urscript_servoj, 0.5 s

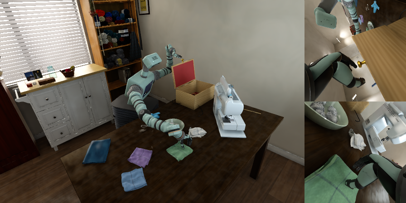R joints 72 66 -20 37 127 -100 -53, 661 -504 23, 11 -7 -99, 50 87 0, 37, tips 13 15 104, 18 64 105, 3 65 105. L joints 38 81 63 120 146 -100 -28, 404 335 413, 93 -8 -37, 4 99 -11, 22, tips 13 -15 104, 13 -63 105, 5 -37 62. Torso joints 78. Base. Camera 852 -1369 845, -38 80 -47, 92 39 -8
servoj([1.2496, 1.1490, -0.3512, 0.6397, 2.2126, -1.7438, -0.9269]) # right
rq_move(137) # right
set_thumb([0.013, 0.015, 0.104]) # right
set_index([0.018, 0.064, 0.105]) # right
set_middle([0.003, 0.065, 0.105]) # right
servoj([0.6571, 1.4066, 1.1003, 2.0998, 2.5557, -1.7408, -0.4953]) # left
rq_move(185) # left
set_thumb([0.013, -0.015, 0.104]) # left
set_index([0.013, -0.063, 0.105]) # left
set_middle([0.005, -0.037, 0.062]) # left
set_torso([0.078])
set_base([0.000, 0.000, 0.0000])

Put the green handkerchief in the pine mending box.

servoj([1.2378, 1.1424, -0.3478, 0.6378, 2.2057, -1.7305, -0.9415]) # right
rq_move(135) # right
set_thumb([0.013, 0.014, 0.105]) # right
set_middle([0.004, 0.064, 0.105]) # right
set_base([0.000, 0.000, 0.0002])
